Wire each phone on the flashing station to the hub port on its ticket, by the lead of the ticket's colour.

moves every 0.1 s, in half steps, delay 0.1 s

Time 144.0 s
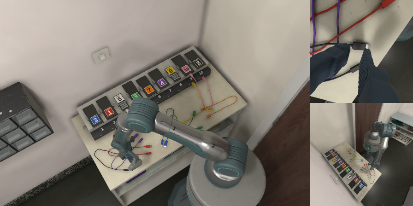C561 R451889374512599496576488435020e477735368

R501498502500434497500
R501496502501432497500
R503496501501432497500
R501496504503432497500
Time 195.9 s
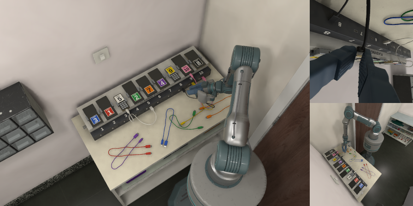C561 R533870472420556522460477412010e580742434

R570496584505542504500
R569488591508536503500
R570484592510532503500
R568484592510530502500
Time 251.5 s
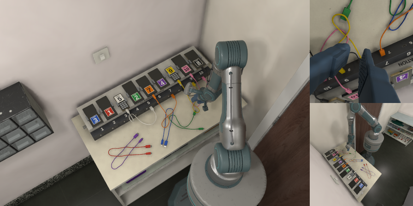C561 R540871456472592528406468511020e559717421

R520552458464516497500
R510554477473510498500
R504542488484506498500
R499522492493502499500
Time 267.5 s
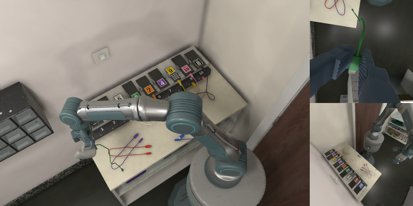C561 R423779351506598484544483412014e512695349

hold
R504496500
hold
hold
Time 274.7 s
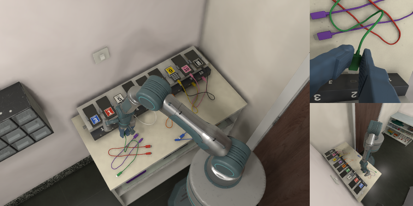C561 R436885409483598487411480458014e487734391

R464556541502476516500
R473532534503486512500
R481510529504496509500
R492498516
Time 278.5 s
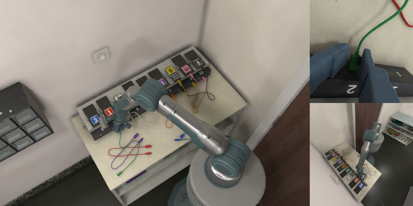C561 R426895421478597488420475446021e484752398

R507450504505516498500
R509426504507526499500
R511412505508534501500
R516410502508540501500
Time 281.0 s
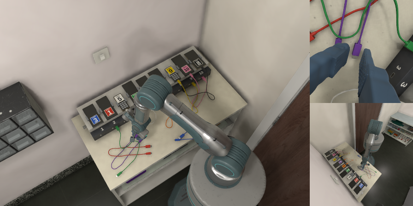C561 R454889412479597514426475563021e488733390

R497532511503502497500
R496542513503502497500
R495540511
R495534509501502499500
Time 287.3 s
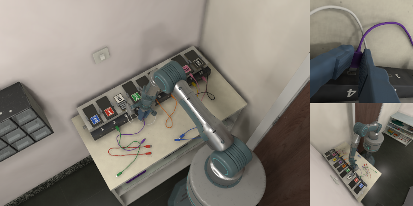C561 R461895441476596489419473447014e503746416

R497496507499500506500
R497498505497500507500
R497498505497500507500
R497496507497500505500
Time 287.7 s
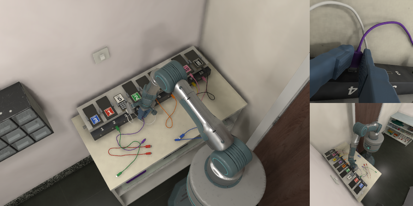C561 R460895442472595487420470448014e504747417

R494496508498500504500
R492496512
R491498516500500504500
R488498521
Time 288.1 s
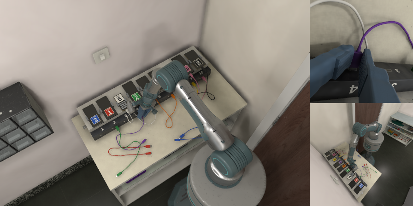C561 R460895442470594485421467449014e505748418

R485498524504500502500
R483498530505498498500
R481498529509498495500
R487498518510500493500
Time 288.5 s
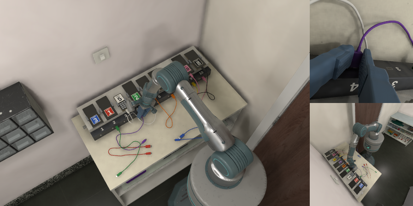C561 R459895443471594484421467449014e505749419

R489498519
R491500518
R495500511
R498500504
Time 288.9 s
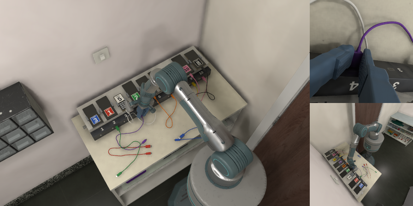C561 R459895444475596486420471448014e504749418

R500498500
R503498499
R504498497
hold
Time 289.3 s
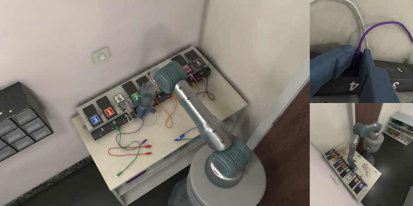C561 R459895444474596487420471447014e504748417

hold
R503498499503500499510
R501498498503500499507
hold
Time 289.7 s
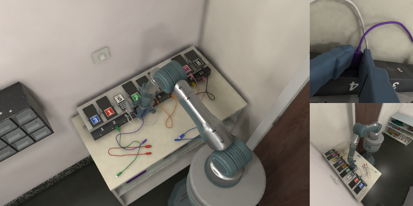C561 R459895444474596487420471447014e504747417

hold
hold
hold
R502494496
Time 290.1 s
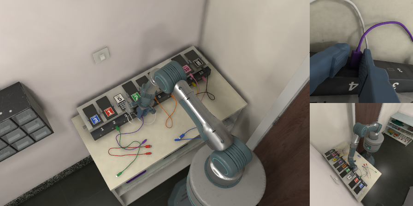C561 R459895443474596488420472447021e503747417

R504482497
R506466501
R508440502499500497500
R510418503500500496500
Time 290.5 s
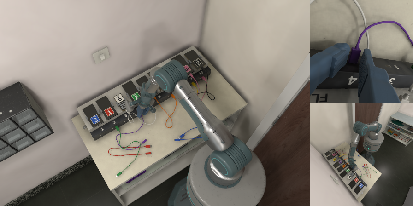C561 R459891444474596488420472447021e504744416

R512404499500500496500
R515408492500500496500
R519450480499500493500
R519500471
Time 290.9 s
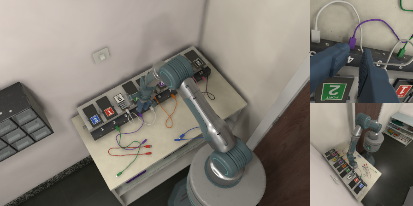C561 R462873443477597489419475447021e509730411

R512548477498500495500
R506568487
R503562495499500497500
R504540497501500498500
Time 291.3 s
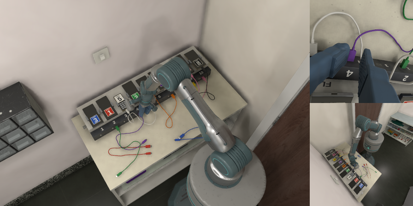C561 R464883439481597488418477447021e506734411

R503518499
R503504499
R501498498500500500500
hold
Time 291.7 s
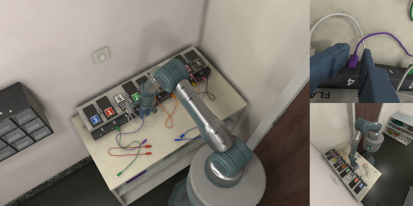C561 R464887439481598488418478447021e505738413

hold
R506486496507498499500
R509472491514498498500
R515452485528496499500
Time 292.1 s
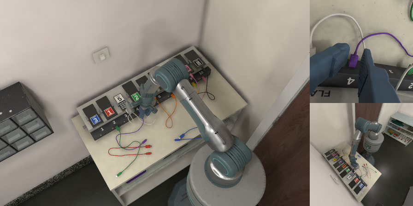C561 R464885439482598491418480446021e505737412

R518440483539494498500
R527438488546492500500
R533446496549494504500
R542464509549496506500
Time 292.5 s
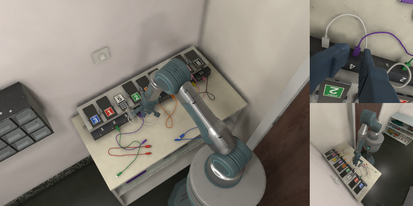C561 R468874437482597517421496439021e505723402

R549480518546498509500
R550490527541500513500
R547494531538502517500
R542500531533502523500
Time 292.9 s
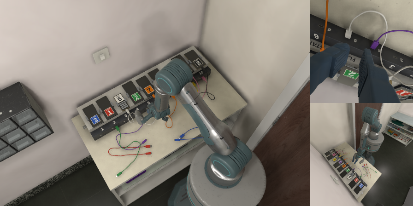C561 R477870441474585545421509439021e506720399

R534508531530502527500
R521526533527502533500
R506542534524502535500
R495554531521502536500
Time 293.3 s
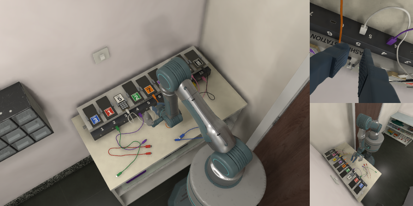C561 R482873447459568561419504441021e506731409

R487554528518500535500
R488542518513498528500
R491528511509500519500
R495512505506500509500
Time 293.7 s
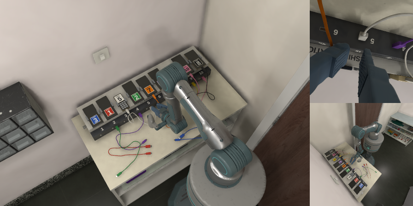C561 R480883452446551567420493441021e505755422

hold
hold
hold
hold
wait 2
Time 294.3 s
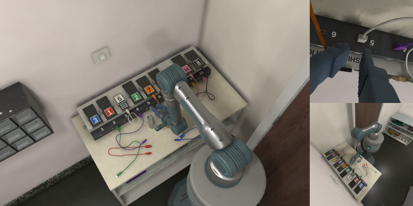C561 R480885453445548568420492441021e505760423

hold
R492504506
R485512513
R481522513
R483526509
R488526505
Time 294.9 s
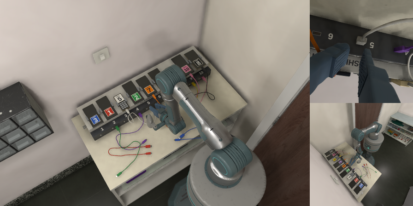C561 R477887455445548568420492441021e504762423

R496522500500500500479
R502514498
R504504500
hold
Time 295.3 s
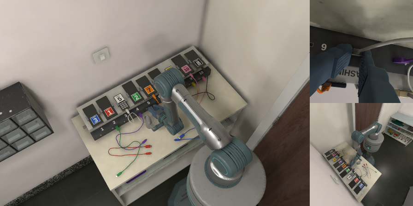C561 R475893456445548568420492441015e503767423

hold
hold
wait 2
R504498502500504504500
R504498502503508510500
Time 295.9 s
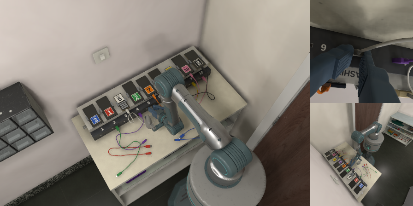C561 R475893456445548568420492441014e503767423

R502498502506510511500
R501498502505510509500
R500498504501506506500
R499498508497502507500
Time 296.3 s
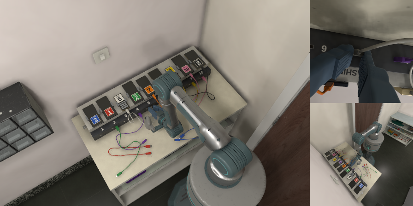C561 R475893456446543572417488445014e501771422

R497498512496502511500
R492498516496502511500
R490500522503502497500
R487500525511500485500
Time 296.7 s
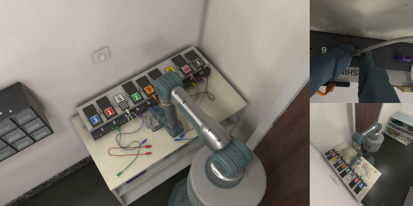C561 R475892456445543572417484446014e501771422

R486498524506500495500
R485496522497500511500
R487496524497500513500
R490500522503500505500
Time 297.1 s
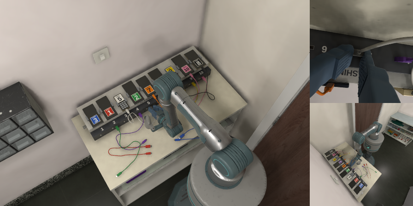C561 R475893456446544572417487446014e501770422

R494500513506502501500
R499498503
R502498499
R503498498
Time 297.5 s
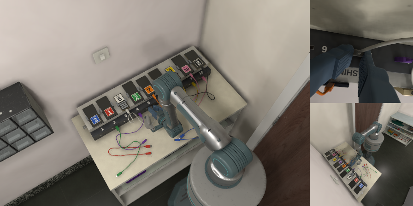C561 R475893456446543572417488445014e500771422

R503498498
hold
hold
R503498497501500502510
R503498497501500502507
